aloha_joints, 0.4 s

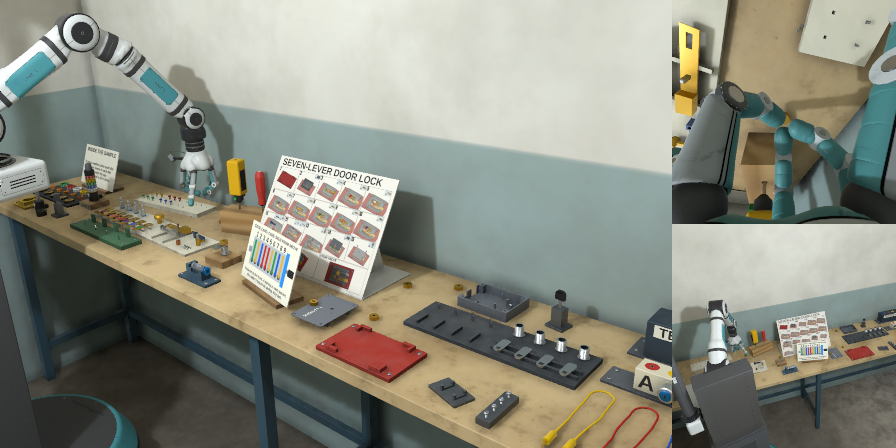R joints 21 48 90 0 40 23, 615 -212 92, 3 -1 -100, 72 -69 3, 8, tips 0 -12 133, 113 -37 129, 8 10 133, -8 10 132, -113 -37 129. Torso joints 748. Base. Camera -876 -1740 750, 77 53 -35, 55 -83 -5
[0.368, 0.840, 1.579, 0.008, 0.691, 0.393, 0.05, 0.000, -0.012, 0.133, 0.113, -0.037, 0.129, 0.008, 0.010, 0.133, -0.008, 0.010, 0.132, -0.113, -0.037, 0.129, 0.748, 0.000, 0.000, 0.000]

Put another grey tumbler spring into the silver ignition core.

[0.256, 0.981, 1.369, 0.004, 0.786, 0.615, 0.05, 0.000, -0.012, 0.133, 0.113, -0.037, 0.129, 0.008, 0.010, 0.133, -0.008, 0.010, 0.132, -0.113, -0.037, 0.129, 0.748, 0.000, 0.000, 0.000]
